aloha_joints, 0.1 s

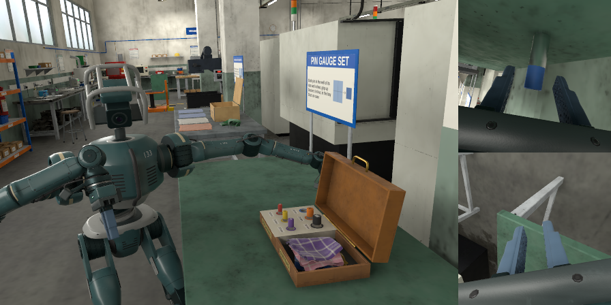R joints 94 48 -67 119 -100 102 -23, 453 -181 204, 43 1 -90, -90 0 -43, 22. L joints 99 80 -130 36 -4 47 -82, 471 757 63, 83 -1 -56, 2 100 1, 49. Torso joints 285. Base. Camera 1327 -395 634, -80 54 -26, 57 82 -5
[1.720, 1.399, -2.266, 0.634, -0.075, 0.825, -1.430, 0.45, 1.635, 0.836, -1.176, 2.081, -1.741, 1.775, -0.395, 0.20, 0.285, 0.000, 0.000, 0.000]

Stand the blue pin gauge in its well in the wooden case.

[1.675, 1.372, -2.257, 0.598, -0.030, 0.834, -1.446, 0.45, 1.635, 0.836, -1.177, 2.080, -1.741, 1.775, -0.396, 0.20, 0.285, 0.000, 0.000, 0.000]
